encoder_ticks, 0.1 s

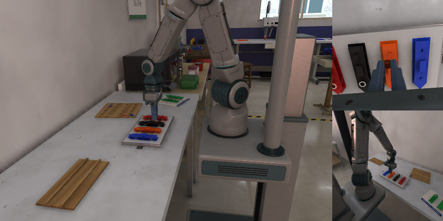R joints -40 14 -50 139 19 33 -24, 372 -35 84, 0 0 -100, 3 100 0, 9. Torso joints 487. Base. Camera 127 945 499, 18 -92 -36, -98 -18 -3
1595,2205,1479,3632,2267,2424,1773,9,487,0,0,2048

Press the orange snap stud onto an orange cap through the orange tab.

1588,2201,1479,3636,2265,2424,1782,0,487,0,0,2048
